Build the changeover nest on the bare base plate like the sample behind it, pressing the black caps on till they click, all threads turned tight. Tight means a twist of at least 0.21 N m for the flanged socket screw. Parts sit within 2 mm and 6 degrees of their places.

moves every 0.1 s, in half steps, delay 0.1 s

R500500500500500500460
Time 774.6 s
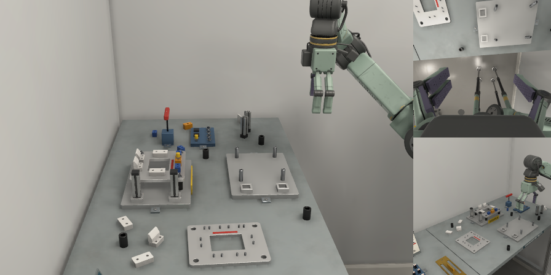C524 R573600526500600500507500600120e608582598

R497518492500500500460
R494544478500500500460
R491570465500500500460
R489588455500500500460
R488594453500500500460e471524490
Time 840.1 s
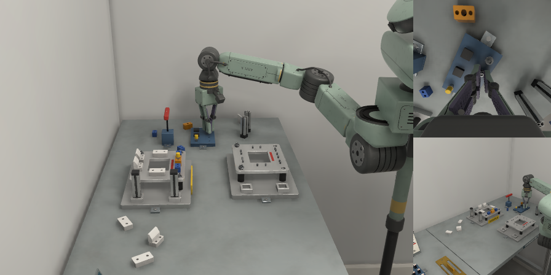C524 R506658630500600500586500551006e593614611

hold
hold
hold
R500492500
R500484500
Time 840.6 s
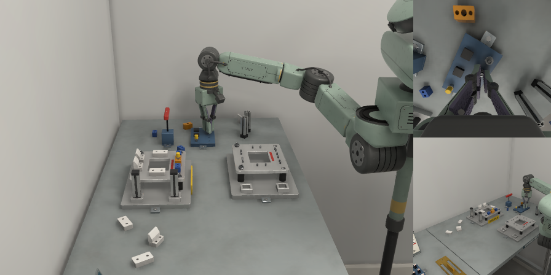C524 R506657630500600500586500551004e593614611

R500476500
R501472496
R513458478
R527446456
R540440436
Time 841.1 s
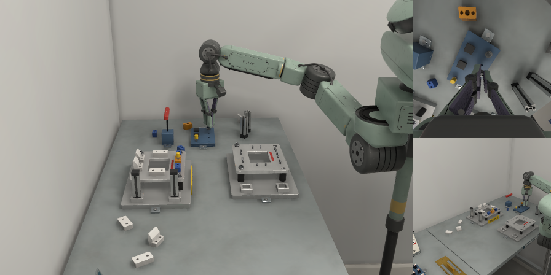C524 R509648626500600501586500551004e595609610

R546444423
R553456412e556468499
R556470408
R558484404
R558494404
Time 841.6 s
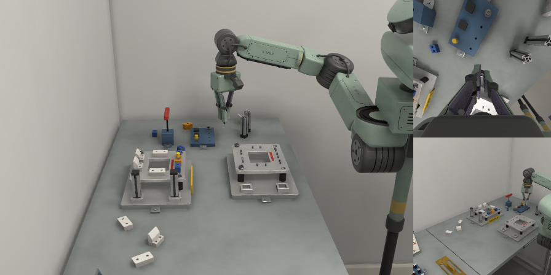C524 R522638604499600501586500551004e609602610

R560500401
R562500401
R560500403
R558500404
R558502404e527484492
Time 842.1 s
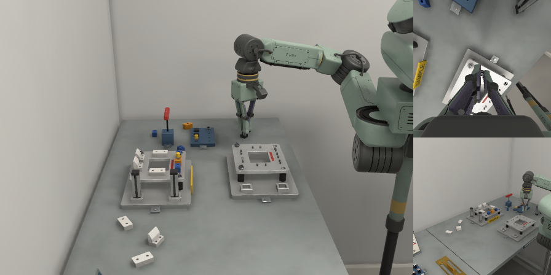C524 R537638579499600501586500551004e619600609

R560502401e525480491
R560500401e519478489
R560502401
R558508406e494500501
R551516415e479516509
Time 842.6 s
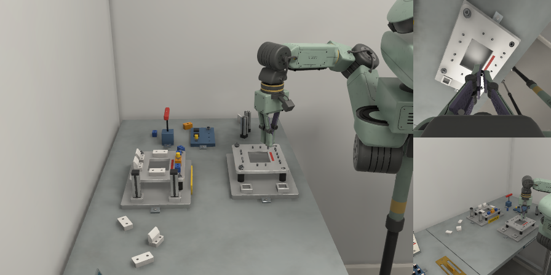C524 R552638555499600502586500551004e623595607

R541528430e477516509
R528534452e486506502
R515524474
hold
R500500498
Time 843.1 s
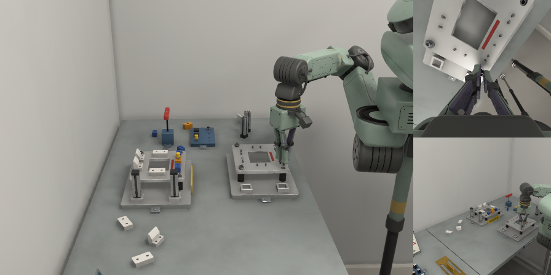C524 R558644544500600501586500551004e620597608

hold
hold
R500504500
R500512498
R500520498
R500522500
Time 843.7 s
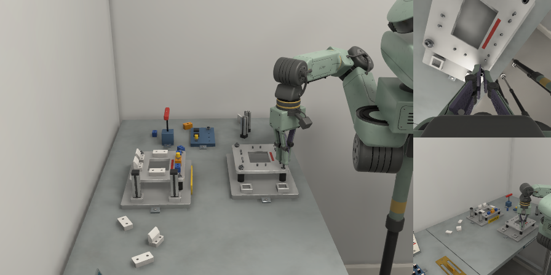C524 R558646543500600500586500551004e619598609

R500514500
hold
hold
R500502498500500500518
hold
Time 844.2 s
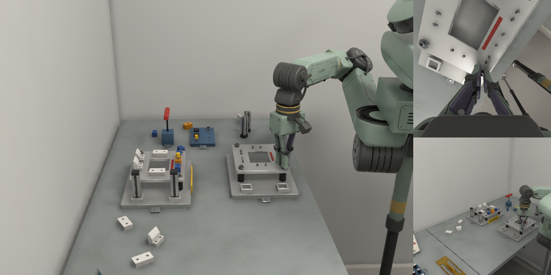C524 R558648544500600501586500551005e619598609

hold
hold
hold
hold
hold
hold
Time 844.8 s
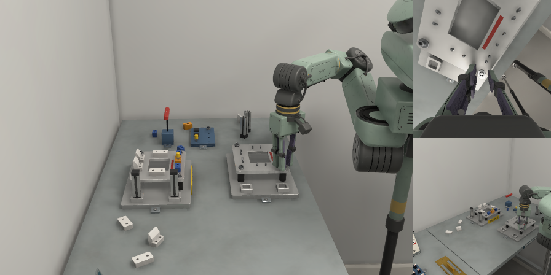C524 R558648543500600501586500551024e619598609

R500494500
R500488500
R500484500
R497484504500500500503
R485480526500502500500
R473476552500504500500
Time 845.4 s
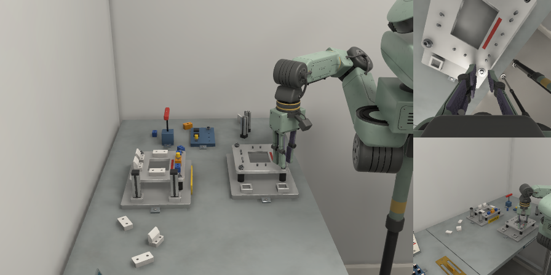C524 R558645544500600501586500551025e620598609

R458482578500506500500e515514504
R449492591500508500500
R446500596500508500500
R446502594502506500500
R446500598502506500500
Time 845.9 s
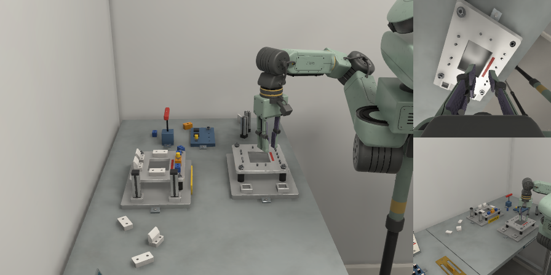C524 R546642565500600499589500546027e621603611

R444500596502508502500
R446500596502508502500e484504502
R446500596502508502500
R446500596502506502500
R444500596502506502500
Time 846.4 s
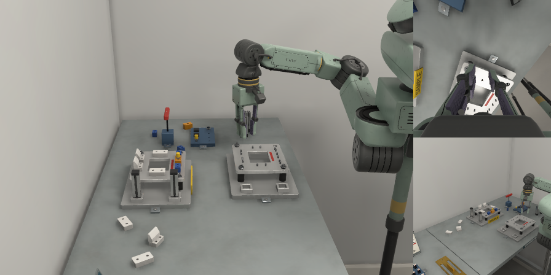C524 R533642590500600499592500540027e616606612

R446500594502508502500e467486494
R444500596502508502500e464472489
R444500596502508502500e456480490
R444500596502506502500
R447508592502506502500
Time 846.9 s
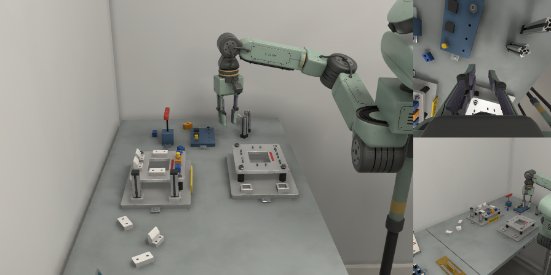C524 R519642614501600499594500534027e605603610

R449516589502506502500
R454528579502506502500
R462536563502506502500
R468542551502506502500
R475540540
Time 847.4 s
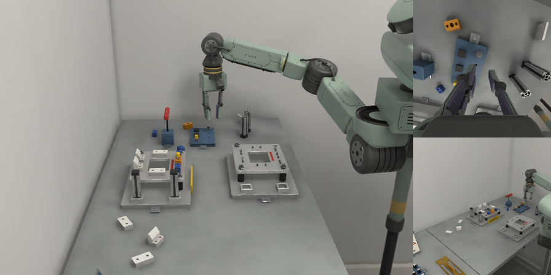C524 R508648634500600499596500529027e591608609

R485526522
hold
R500500500502502500500
hold
hold
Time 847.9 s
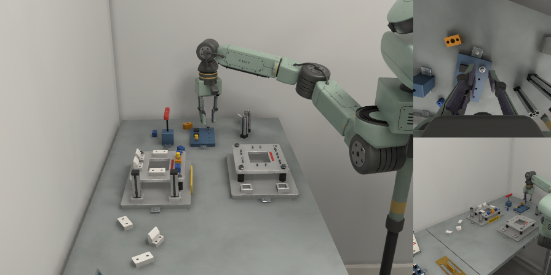C524 R506652638500600500596500527027e589610609

R500510500
R500518502
R500526502
R500524500
R500516500
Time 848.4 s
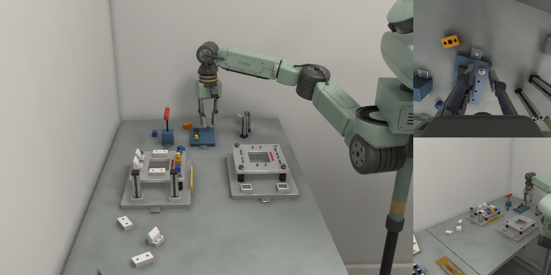C524 R506656638500600500596500527027e590612609

hold
hold
R500500500500500502481
hold
hold
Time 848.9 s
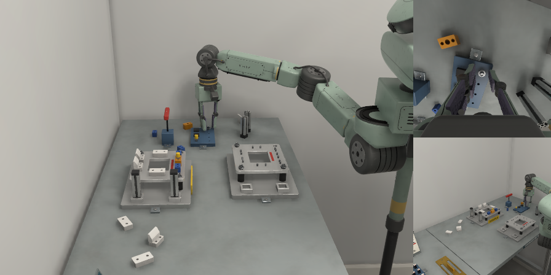C524 R506658639500600500596500527025e590612610

hold
hold
hold
R500500500500500498497
hold
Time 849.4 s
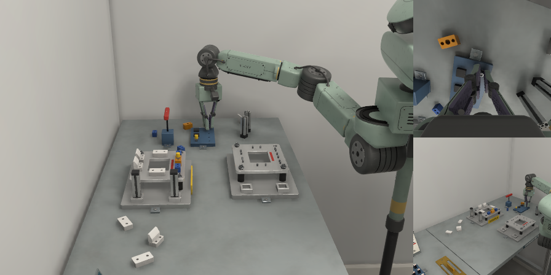C524 R506658638499600500596500527006e590612610

hold
hold
hold
hold
R500492500
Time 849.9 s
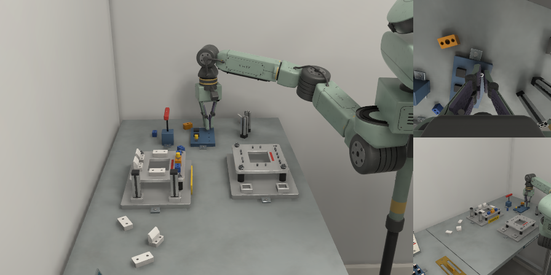C524 R506658638500600500596500527004e590612609

R500484500
R500476500
R504472497
R516460482
R534450463
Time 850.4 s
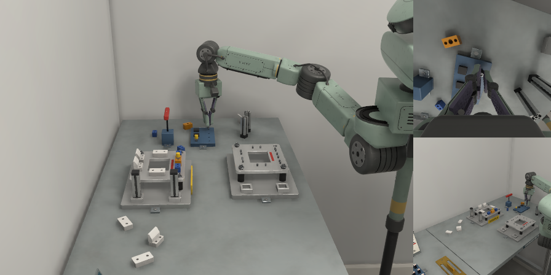C524 R506652638500600500596500527004e591609609

R551446445
R562452433
R567468427
R570482422
R574492420
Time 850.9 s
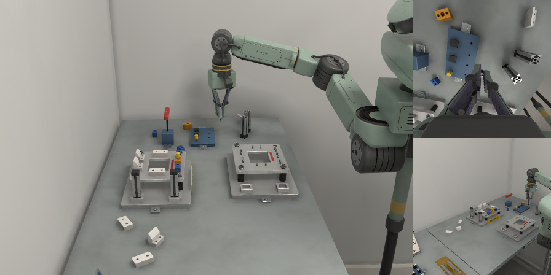C524 R520641623500600501596500527004e609602610

R576498417
R574500420
R576502417
R576500417
R574500420e565492487
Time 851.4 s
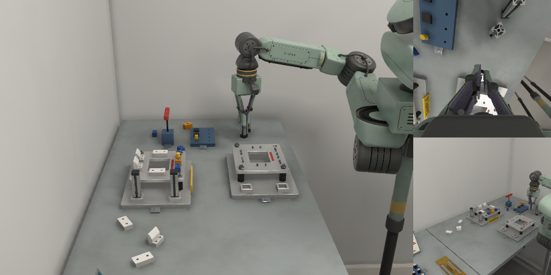C524 R539641602500600501596500527004e628601609

R572502420e563492486
R568504422
R558512436
R542520454
R521518475
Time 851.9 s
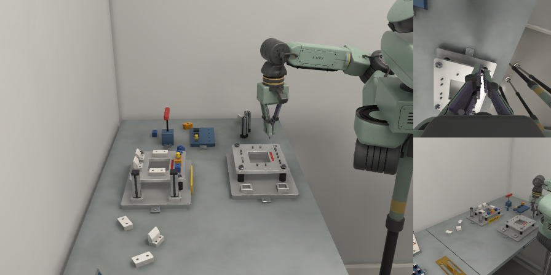C524 R556642583500600501596500527004e642601606

hold
hold
hold
R500504500
R500508500
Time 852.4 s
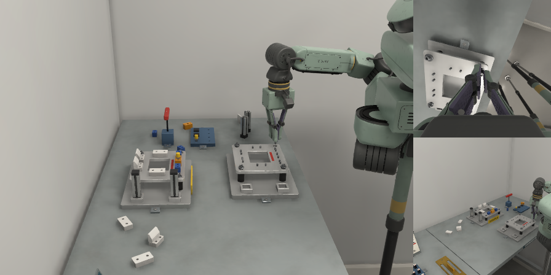C524 R558644581500600500596500527004e642602606

R500510500
R500512500
R500516500
R500518500
R500512500
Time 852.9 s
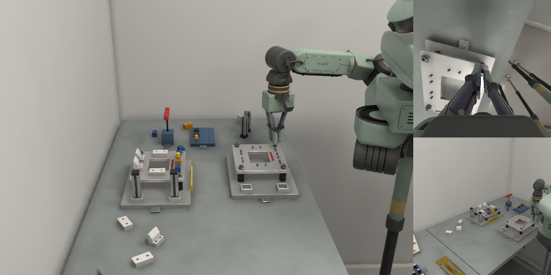C524 R558647581500600500596500527004e642603607

hold
hold
R498504500500498500518
hold
R500504500500500500500
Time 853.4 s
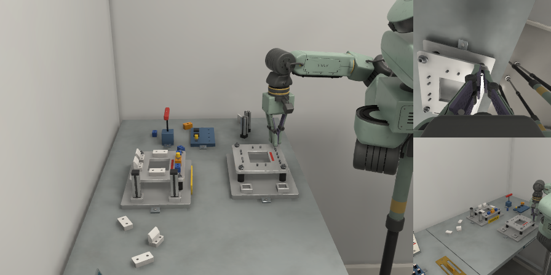C524 R558648581500600500596500528008e642604607

hold
hold
hold
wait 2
R500494500
R500490500
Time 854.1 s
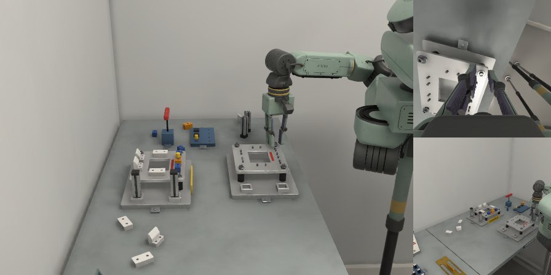C524 R558648581500600500596500527024e643604607

R500486500
R499482504500500500514
R493466527
R487454552500498500500e489484495
R478454582e486488500
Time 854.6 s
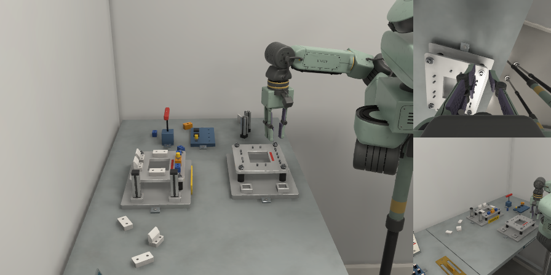C524 R556641586500600500596500528035e642601606

R474466596500496500500e480498505
R472482609
R472496611502496500500
R470500613
R472500611502496500500e467502508
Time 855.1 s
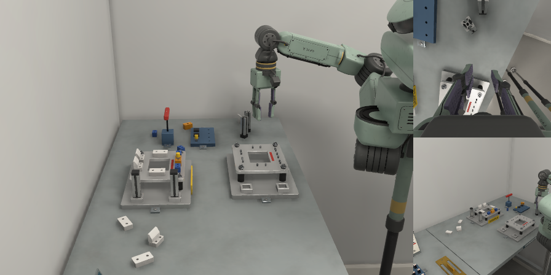C524 R549636613500600499595500531038e635603609

R472502611e468482500
R472502613502496502500e460478499
R470500613
R470502613502496502500
R472510611
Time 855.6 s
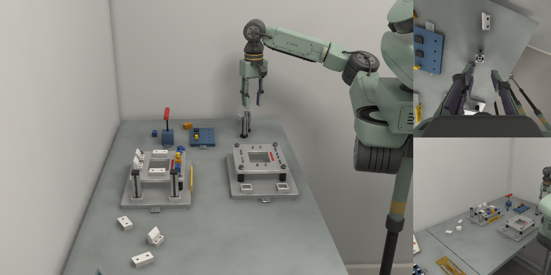C524 R542636641500600499594500534038e622601610

R475522602504496499500
R479540583
R482554561
R489562542502498502500
R493558525
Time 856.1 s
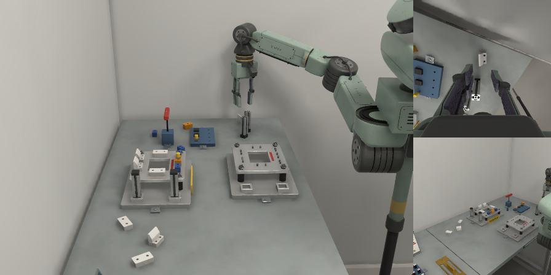C524 R538646661500600499593500536038e610607612

R498538512
hold
hold
hold
R500514500
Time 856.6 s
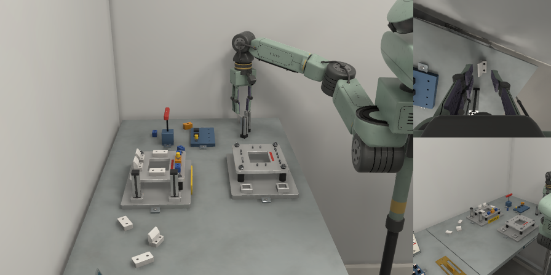C524 R537651662500600500593500536038e610610613

R500528500
R500538502
R500536502
R500536500500498500500
R500532498
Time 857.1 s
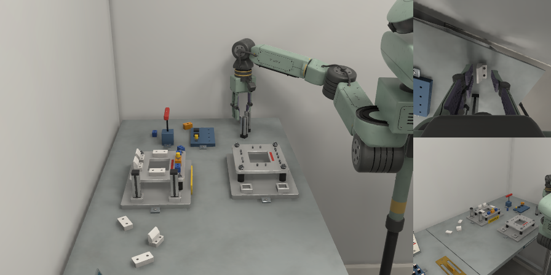C524 R537659662500600500593500536038e612614614

R500522500
R500508500
hold
R500500500500500500462
hold
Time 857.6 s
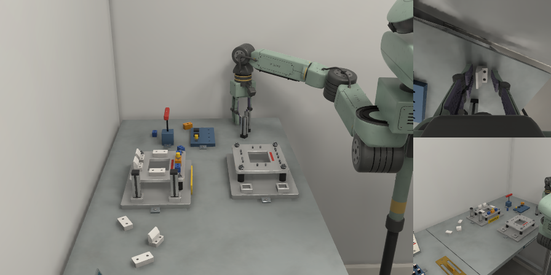C524 R537662662500600500593500537038e613615614

R500500500
hold
hold
hold
hold
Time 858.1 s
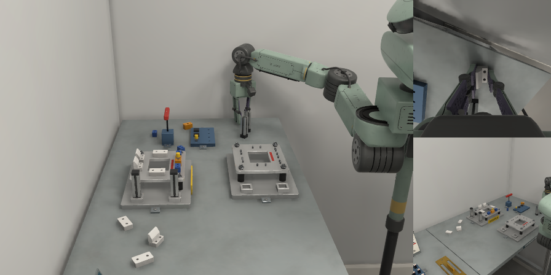C524 R537662662500600500593500537021e613615614

hold
hold
hold
R500494500
R500490500
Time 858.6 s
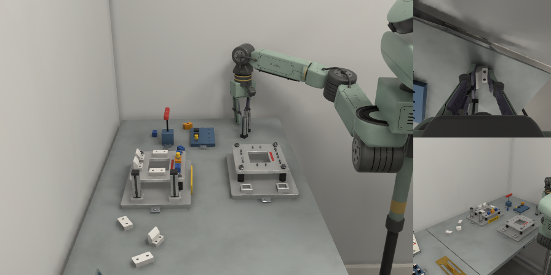C524 R537662662500600500593500537021e613615614

R500484500
R500480498
R499458490500504500500
R497432478500506500500
R495414462500508500500
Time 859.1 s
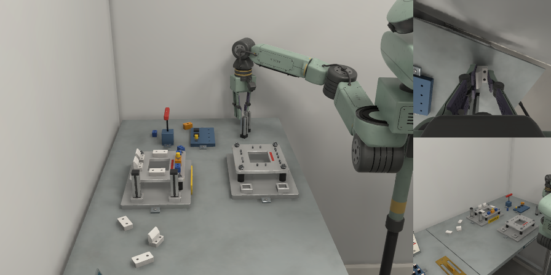C524 R537653660500600500594500535021e612610613

R495410450500510500500
R495420432500510498500
R493434418500510498500
R491456404500510500500
R491474398498510500500
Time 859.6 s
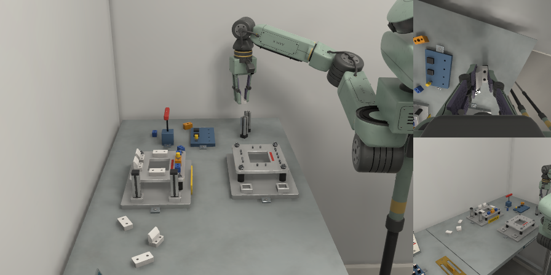C524 R535634642500600501596500526021e616600610

R490488390498510500500
R489496388498510500500
R491502388498510500500
R491502388496510501500
R490502390496510499500e496494499
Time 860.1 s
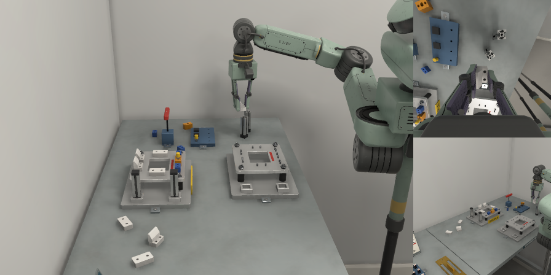C524 R533632614500600501598500518021e620596608

R489502388498510498500e484502502
R489504386498510500500e480500501
R490506390498510500500e474506503
R489514399498510500500e472504502
R490526407498508500500e470506502
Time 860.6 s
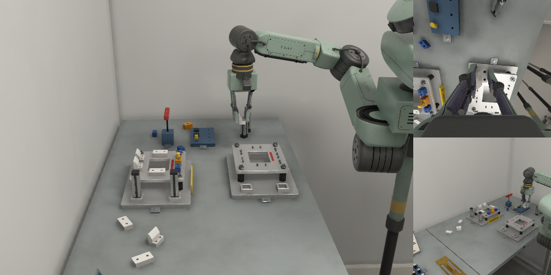C524 R530634586500600501600500509021e615596608

R491536418498508500500e471516506
R493540432498508500500e472518506
R495544444498506500500
R496540456500506500500
R499526474
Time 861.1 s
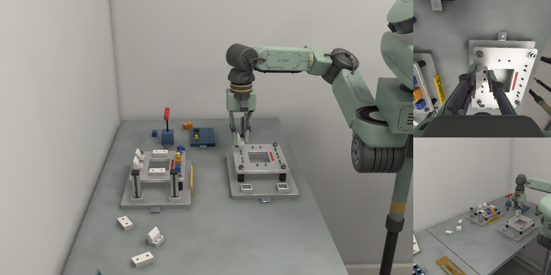C524 R529644569500600501600500503021e608599609

hold
hold
hold
hold
R498504502
R496510503
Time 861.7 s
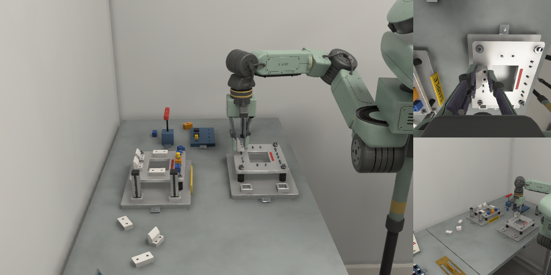C524 R529645568500600500600500502021e608599609

R496518501498500502500
R498520500
R500514500
hold
hold
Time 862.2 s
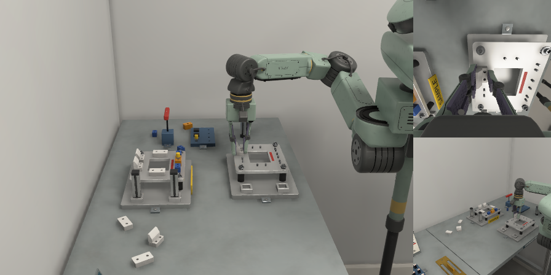C524 R528649568499600500600501502021e608601610

R500500500500500500510
hold
hold
hold
hold
hold
